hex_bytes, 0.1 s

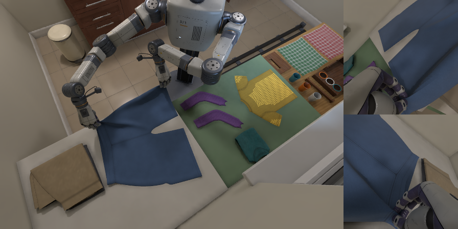R -392 864 293, 0 100 1, 33 0 -94, 1, tips 18 42 123, 23 59 126, 4 58 125, -12 52 122, -28 53 109. L -40 849 541, 1 100 1, -33 0 94, 0, tips 16 -46 122, 21 -60 126, 4 -55 124, -12 -52 122, -28 -54 109. Base. Camera 914, 3 93 37, 100 -3 0

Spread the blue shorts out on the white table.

800800800800800800FEC800800800800800800800800800800800800800800800800800800800800800FFF80080080080080080080080080080080080080080080075E8A7783
